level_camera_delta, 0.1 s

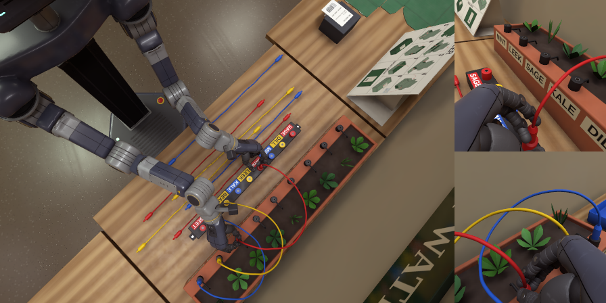R 50 940 -100, 61 78 -15, -21 -2 -98, 2, tips 18 40 123, 25 55 126, 6 60 127, -10 43 56, -22 42 51. L 129 995 150, 34 72 -60, -87 0 -49, 17, tips 15 -30 124, 26 -69 126, 6 -54 120, -10 -40 65, -22 -39 59. Base. Camera 1932, 2 98 20, 100 -2 0

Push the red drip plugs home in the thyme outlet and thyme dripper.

R499527500503500503498t504540474i494477488m498474485r500500500l500500500 L507506506481498488510t500500500i496505498m501476507r500500500l500500499 B500500500
